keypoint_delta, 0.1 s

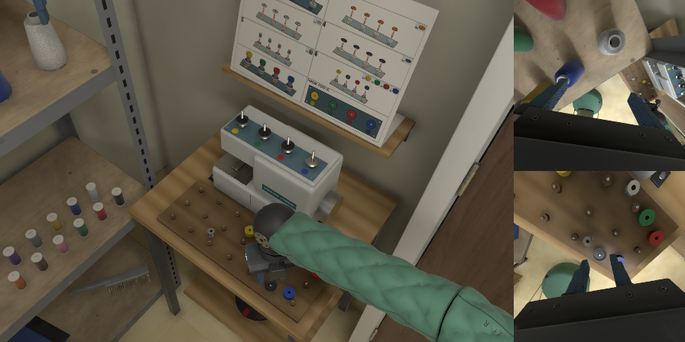R 51 949 465, 0 100 0, 98 0 19, 38. L -413 455 696, 0 100 0, 100 0 7, 110. Camera 1715, 2 78 63, 100 -2 0

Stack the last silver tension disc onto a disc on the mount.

R501515499495499501504499502 L500500500500500500500500500
